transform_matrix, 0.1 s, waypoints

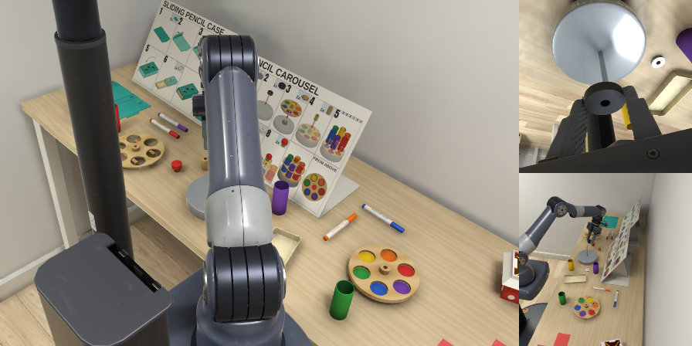R 386 413 164, -25 -33 -91, 78 -62 1, 38. Base. Camera -310 -324 907, 59 50 -63, 69 -72 7
matrix: 0.568 0.783 -0.252 0.386 0.712 -0.621 -0.327 0.413 -0.412 0.007 -0.911 0.164; gripper: 0.038
base: 0.000 0.000 0.000

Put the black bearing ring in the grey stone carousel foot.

matrix: 0.569 0.783 -0.251 0.375 0.713 -0.621 -0.325 0.395 -0.411 0.006 -0.912 0.159; gripper: 0.032
base: 0.000 0.000 -0.001
